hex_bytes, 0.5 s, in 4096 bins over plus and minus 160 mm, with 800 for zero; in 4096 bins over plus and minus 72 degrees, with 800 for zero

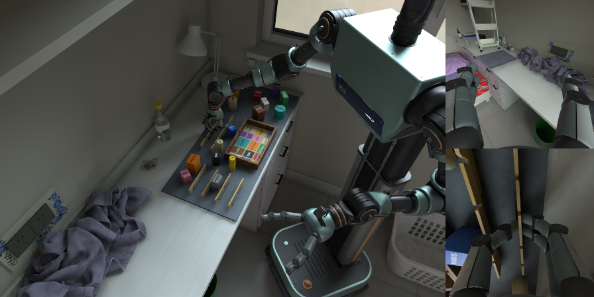R -63 1176 1185, -8 100 4, -90 -9 43, 2, tips 0 -10 146, 12 9 147, -12 9 147. L 131 814 411, -92 19 -33, -34 0 94, 126, tips 0 75 145, 12 -74 147, -12 -74 147. Base. Camera 1210, -1 74 67, 100 1 0

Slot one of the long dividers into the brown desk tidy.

7F38325CB8018007F9FEE8009706F28006DA7498006DE74F800800800800800800000800800800800800800800800800800800800
